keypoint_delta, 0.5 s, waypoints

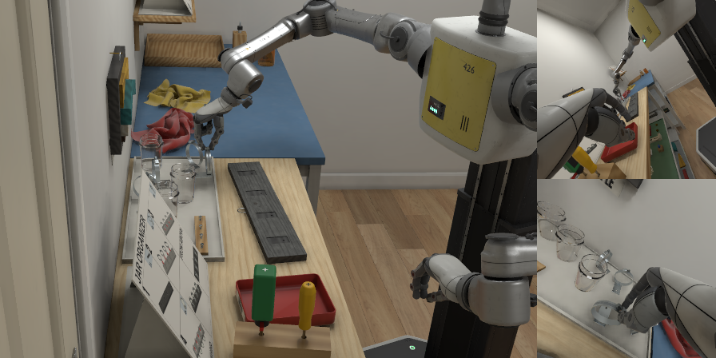R -129 844 1837, 0 100 0, -99 0 -12, 0, tips 17 41 134, 18 64 135, 7 49 68, -11 47 60. L 353 774 1062, -18 88 44, 33 47 -82, 7, tips 18 -46 135, 25 -84 136, 7 -55 136, -11 -55 131. Camera 968, 3 46 89, 100 -6 0

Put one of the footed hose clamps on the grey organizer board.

R500496502507498488507499491t504527488i504472487m500500500r500500500 L500500500499499504502503496t499501499i500511500m500501500r500500500
